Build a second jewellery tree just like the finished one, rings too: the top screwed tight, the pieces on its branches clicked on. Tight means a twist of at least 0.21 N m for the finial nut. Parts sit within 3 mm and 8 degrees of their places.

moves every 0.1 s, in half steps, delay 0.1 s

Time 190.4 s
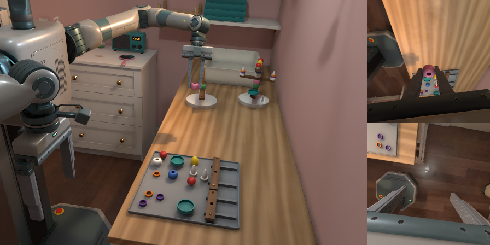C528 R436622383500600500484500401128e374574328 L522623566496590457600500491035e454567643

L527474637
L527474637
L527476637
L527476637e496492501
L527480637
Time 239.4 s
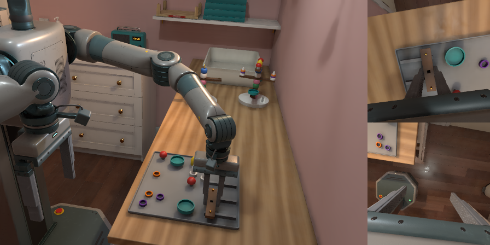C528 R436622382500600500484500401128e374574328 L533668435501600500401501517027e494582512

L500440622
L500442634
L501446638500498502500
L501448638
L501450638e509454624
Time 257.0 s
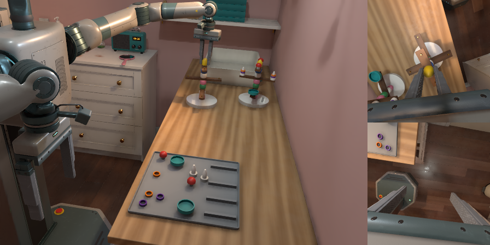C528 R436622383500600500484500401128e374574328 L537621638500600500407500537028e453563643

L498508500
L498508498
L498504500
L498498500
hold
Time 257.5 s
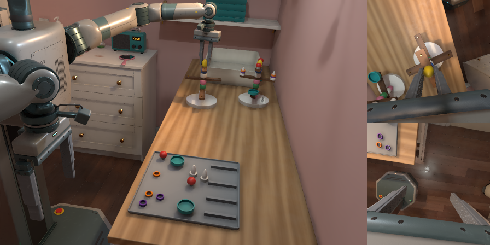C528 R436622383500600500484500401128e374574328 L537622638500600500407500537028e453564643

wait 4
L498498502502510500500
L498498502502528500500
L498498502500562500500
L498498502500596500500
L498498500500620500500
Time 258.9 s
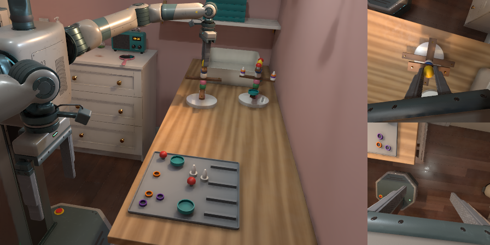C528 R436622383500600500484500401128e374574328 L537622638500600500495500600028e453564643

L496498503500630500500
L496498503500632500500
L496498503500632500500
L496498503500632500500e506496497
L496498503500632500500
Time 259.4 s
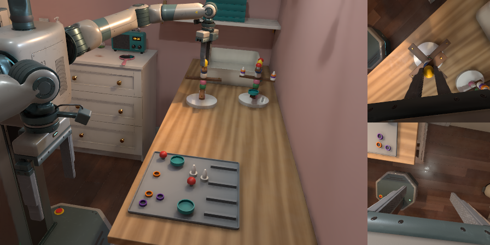C528 R436622383500600500484500401128e374574328 L537622638500600500579500561028e453565643

L496498503500630500500
L498498502500630500500
L498498502500630500500
L498498502500632500500
L498498502500632500500e504498497
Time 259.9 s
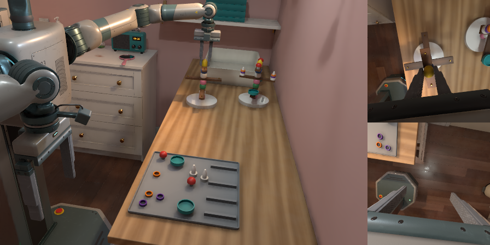C528 R436622383500600500484500401128e374574328 L537622638500600500596500471028e453566643

L498498502500632500500
L498498502500626500500
L498498502500600500500
L498498502500568500514
L498498502500536500511
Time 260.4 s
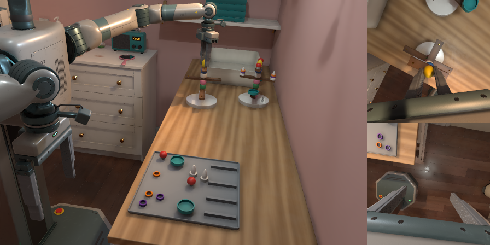C528 R436622383500600500484500401128e374574328 L537622638500600500539500408028e453566643

hold
hold
L498498498500498500500
L498498498500488500500
L498498500500472500500
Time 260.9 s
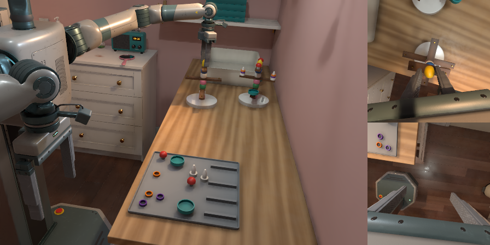C528 R436622383500600500484500401128e374574328 L537622638499600500530500405039e453566643

L498498500500436500500
L498498500502402500500e500496498
L498498498502378500500
L498496498500368500500
L498496498500366498500
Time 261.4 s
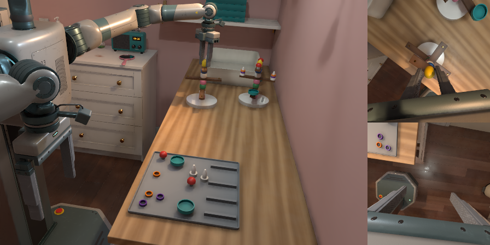C528 R436622383500600500484500401128e374574328 L537622638500600500571501430039e453566643

L498498500500364498500e500496500
L498498500500364500500
L498498500500364500500
L498498498500366500500
L498498498500366500500
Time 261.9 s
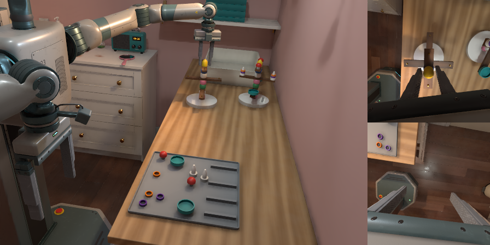C528 R436622383500600500484500401128e374574328 L537622638500600500595500530039e453565643

L496498501500366500500e500494498
L496498501500364500500
L498496500500364500500
L498496498500366500500
L498496498500366500500
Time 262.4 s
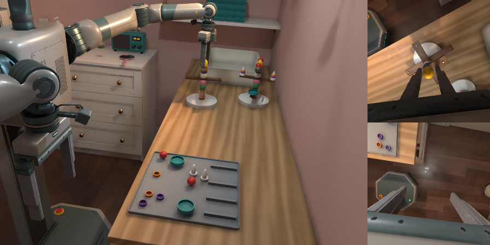C528 R436622383500600500484500401128e374574328 L537622638500600500528500596039e453565643

L498498500502366500500
L498498500502364500500e502494498
L498498500500364500500
L498498498500364498500
L498498498500366500500
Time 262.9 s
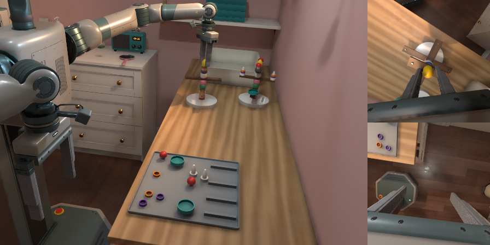C528 R436622383500600500484500401128e374574328 L537622638500600500443500582039e453564643

L498498498500366500500
L498498500500370500500e502494498
L498498500500398500500
L498498500500430500500
L498498498500464500500
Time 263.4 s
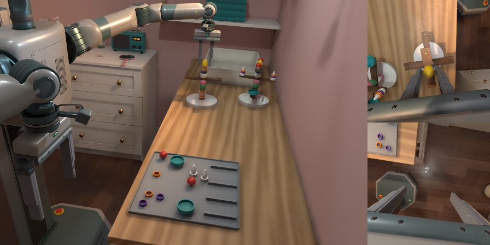C528 R436622383500600500484500401128e374574328 L537622638500600500400500502039e452564643

hold
hold
hold
hold
L496494499
L496492499500500500471
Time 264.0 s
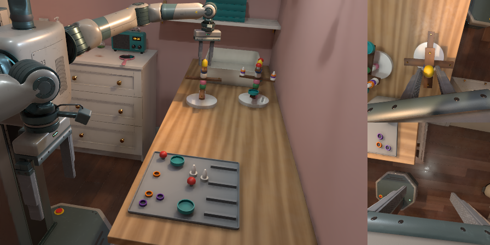C528 R436622383500600500484500401128e374574328 L537622638500600500401500486039e452564643

hold
L498494498
hold
L498494498500502500500
L498494498500512500500
L498494498500528500500
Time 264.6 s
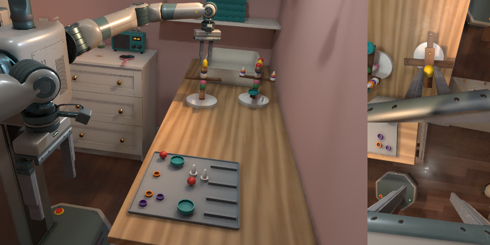C528 R436622383500600500484500401128e374574328 L537622638500600500401500487028e452564643

L498494498500564500500
L498496498500598500500
L496496499500624500500
L496496499500632500500e502498498
L496496499500634500500
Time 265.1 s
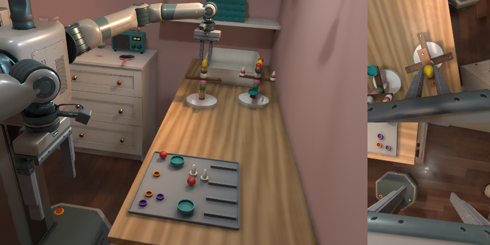C528 R436622383500600500484500401128e374574328 L537622638500600500410500544028e453564643

L496496499500634500500
L496496499500636500500
L496496499500636500500
L494496499500636500500
L494496499500636500500e504494497
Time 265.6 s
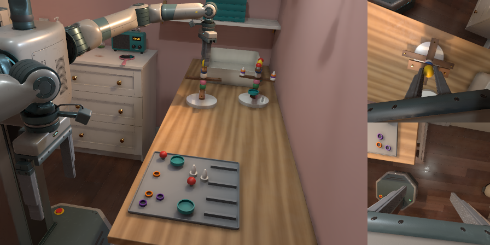C528 R436622383500600500484500401128e374574328 L537622638500600500477500597028e453565643

L494496499500636500500
L494496499500634500500
L494496501500634500500
L494496501500634500500
L496496501500636500500
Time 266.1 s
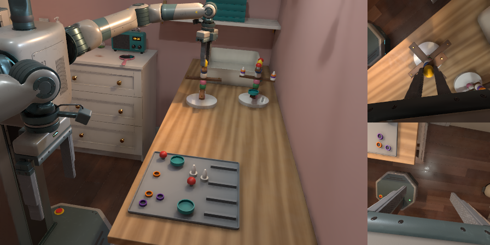C528 R436622383500600500484500401128e374574328 L537622637500600500576500566028e452565643

L496496501500636500500
L496496501500636500500e504498497
L496496503500634500500
L496496503500634500500
L496496503500634500500
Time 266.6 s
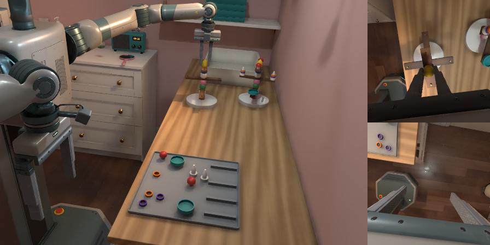C528 R436622383500600500484500401128e374574328 L537622637500600500598500482028e453565644

L496496503502636500500
L498496502502630500500e502498498
L498496502500604500500
L498496500500570500515
L498496500500536500511
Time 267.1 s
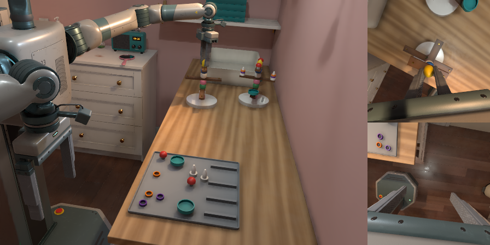C528 R436622383500600500484500401128e374574328 L537622638500600500539500408028e453566643

L498496500
hold
hold
L498498500500488500500
L498498500500472500500
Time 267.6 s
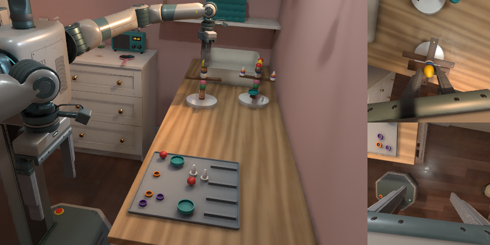C528 R436622383500600500484500401128e374574328 L537622638499600500530500405039e453566643

L498498498500436500500
L498498498502402500500
L498498498502378500500e498496498
L498498500500368500500
L498498500500366498500
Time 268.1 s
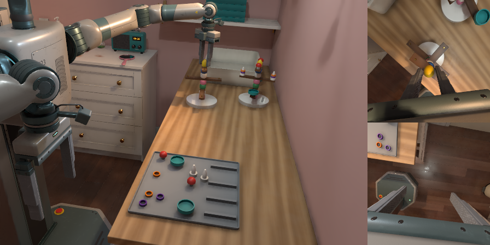C528 R436622383500600500484500401128e374574328 L537622638499600500583501444039e453565643

L498496500500364498500
L498498500500364500500
L498498498500364500500e502496498
L498498498500366500500
L498496498500366500500
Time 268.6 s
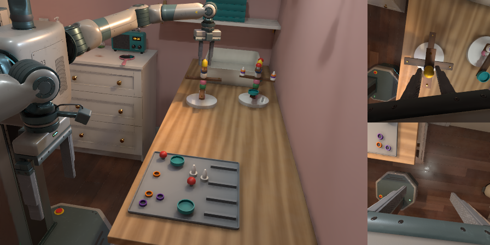C528 R436622383500600500484500401128e374574328 L537622638500600500592500539039e453565643

L496498501500366500500
L498498500500364500500e500498498
L498498500500364500500
L498496498500366500500
L498496498500366500500
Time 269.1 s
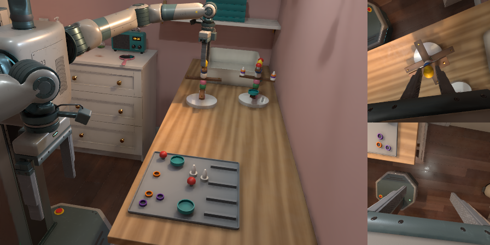C528 R436622383500600500484500401128e374574328 L537622638500600500519500598039e453565643

L498498498502366500500e500496498
L498498500502364500500
L498498500500364500500
L498498500500366500500
L498498500500366500500e500496498
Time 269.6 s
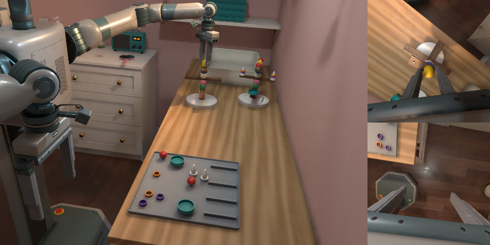C528 R436622383500600500484500401128e374574328 L537622638500600500436500577039e453564643

L498498500500366500500
L498496498500370500500
L498498498500396500500
L498498498500430500500
L498498500500464500500
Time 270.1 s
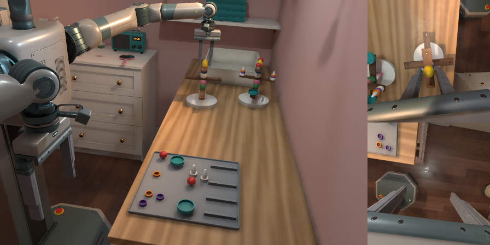C528 R436622383500600500484500401128e374574328 L537622638500600500400500494039e453564643

hold
hold
hold
L498498498
L497498496500500500471
hold
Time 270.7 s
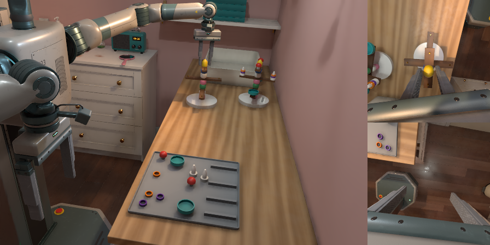C528 R436622383500600500484500401128e374574328 L537622638500600500401500487035e453564643

hold
hold
L496498499500502500500
L496498499500512500500
L496498499500528500500
L498498498500564500500e501492496
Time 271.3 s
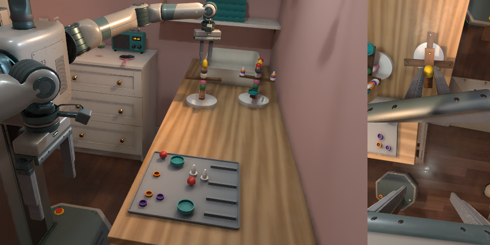C528 R436622383500600500484500401128e374574328 L537622638500600500400500490028e453564643

L498498498500598500500
L498498498500624500500
L498498498500634500500
L496498499500636500500
L496498499500636500500
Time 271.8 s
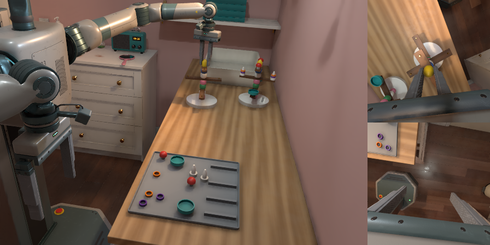C528 R436622383500600500484500401128e374575328 L537622638500600500421500561028e453564643

L496498499500634500500
L496498499500634500500e500500500
L496498499500634500500
L496498499500636500500
L496498499500636500500
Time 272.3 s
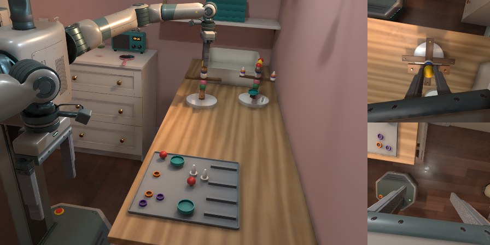C528 R436622383500600500484500401128e374574328 L537622638500600500497500600028e452565643

L496498499500636500500
L496498499500634500500e504498497
L496498499500634500500
L496498499500634500500
L496498499500636500500
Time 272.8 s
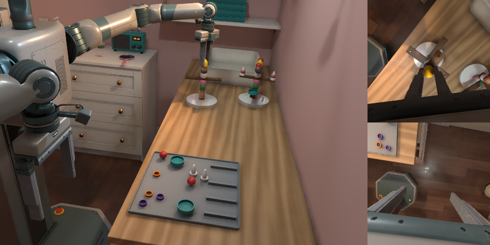C528 R436622383500600500484500401128e374574328 L537622638500600500587500549028e452565644

L496498499500636500500
L496498499500636500500e506498497
L496498499500636500500
L496498499500634500500
L496498499500634500500
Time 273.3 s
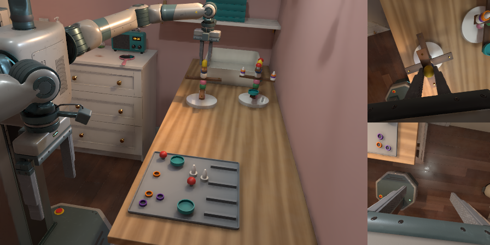C528 R436622383500600500484500401128e374574328 L537622638500600500589500454028e453565644

L496498499500630500500
L496498499500604500500
L498498498500570500514
L498498498500536500511
hold
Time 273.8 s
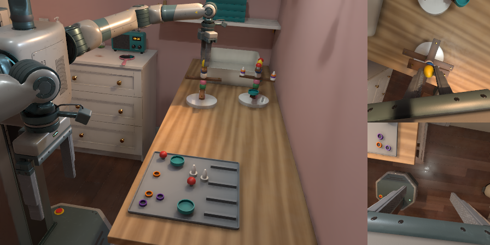C528 R436622383500600500484500401128e374574328 L537622638500600500532500405042e453566643

L498498500500492500500e500494498
L498498500500472500500e500494498
L498498500500436500500
L498496498502402500500
L498498498502376500500
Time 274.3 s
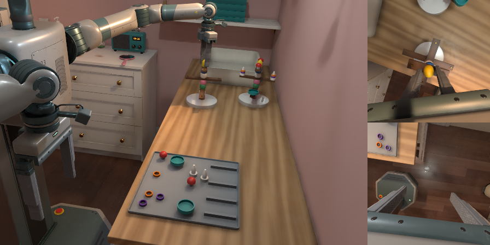C528 R436622383500600500484500401128e374574328 L537622638500600500549500413039e453566643

L498498498500368500500e502496498
L498498500500366500500
L498496500500366500500
L498496500500364500500
L498498500500364498500
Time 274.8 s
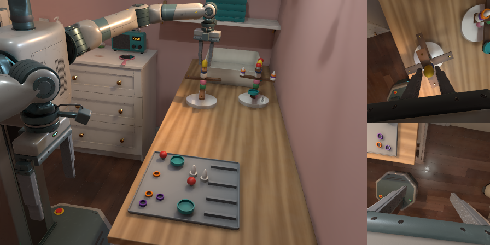C528 R436622383500600500484500401128e374574328 L537622637499600500599501489039e453565643

L498498500500364498500e500496500
L498498498500366500500
L498498498500366500500
L498498498500366500500
L498498500500366500500
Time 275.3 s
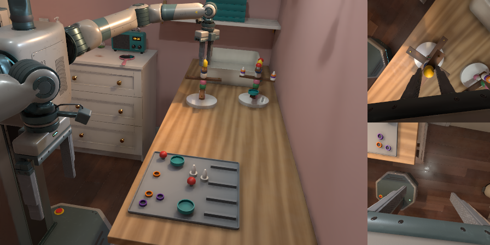C528 R436622383500600500484500401128e374574328 L537622637500600500563500577039e453565643

L496498501500366500500e502492498
L496498501500364500500
L498496498500364500500
L498496498500364500500
L498498500502366500500
